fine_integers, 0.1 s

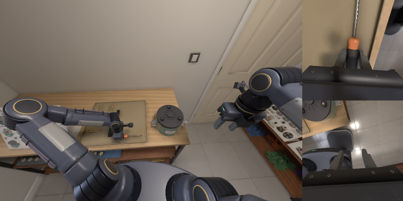R 279 -262 1222, 0 1 -100, 0 -100 -1, 48. L 326 253 880, 0 0 -100, -99 -17 0, 32. Base. Camera 50 9 1592, 67 7 -74, 11 -99 0
27881,-26235,122175,-31363,73,-41,4838,32629,25251,88015,-24022,20186,29,3200,0,0,0

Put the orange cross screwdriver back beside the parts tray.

27894,-26222,122192,-31362,73,-34,4838,32608,25234,87834,-24045,20193,7,4400,3,-16,0
